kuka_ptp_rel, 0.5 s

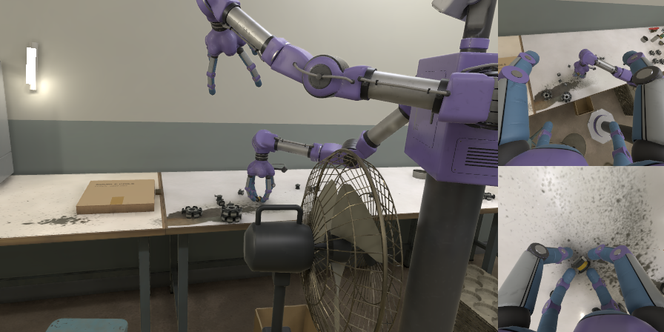R joints 31 26 62 62 -117 -16, 627 -513 784, 0 0 -100, 72 69 0, 46, tips 0 -35 179, 31 0 179, 0 30 179, -30 0 179. L joints 89 -20 35 95 -134 146, 696 -172 1350, -9 -70 -71, -53 -57 63, 195, tips 0 110 179, 110 0 179, 0 -110 179, -110 0 179. Camera 418 1075 1342, 16 -96 -25, -98 -18 5

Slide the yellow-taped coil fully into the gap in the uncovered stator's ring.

R: PTP_REL {A1 -0.08, A2 -0.03, A3 -0.03, A4 -0.10, A5 0.17, A6 -0.09}
R: GRIP(6.8)
R: SET_thumb({thumb_x 0.0, thumb_y 10.9, thumb_z -0.8})
R: SET_index({index_x -6.1, index_y 0.0, index_z -0.1})
R: SET_middle({middle_x 0.0, middle_y -5.9, middle_z -0.3})
R: SET_ring({ring_x 4.6, ring_y -0.1, ring_z -0.1})
